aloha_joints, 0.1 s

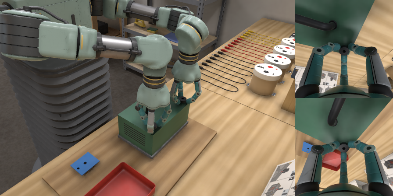R joints 106 11 -113 78 -96 88 -147, 555 -35 141, 0 0 -100, 100 4 0, 25, tips 0 -21 148, 19 10 147, -17 9 146. L joints 82 26 -72 86 -146 130 148, 553 137 139, 0 0 -100, -73 68 1, 25, tips 0 21 147, 17 -9 146, -19 -10 146. Torso joints 333. Base. Camera 869 -458 632, -50 63 -60, 77 63 2
[1.432, 0.451, -1.265, 1.501, -2.542, 2.272, 2.585, 0.18, 0.000, 0.021, 0.147, 0.017, -0.009, 0.146, -0.019, -0.010, 0.146, 1.847, 0.189, -1.977, 1.358, -1.676, 1.543, -2.568, 0.18, 0.000, -0.021, 0.148, 0.019, 0.010, 0.147, -0.017, 0.009, 0.146, 0.333, 0.000, 0.000, 0.000]

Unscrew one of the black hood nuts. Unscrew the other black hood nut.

[1.486, 0.464, -1.355, 1.502, -2.425, 2.171, 2.133, 0.23, 0.000, 0.026, 0.146, 0.021, -0.012, 0.146, -0.022, -0.013, 0.146, 1.839, 0.190, -1.963, 1.356, -1.693, 1.557, -2.046, 0.23, 0.000, -0.026, 0.146, 0.023, 0.013, 0.146, -0.022, 0.012, 0.146, 0.333, 0.000, 0.000, 0.000]
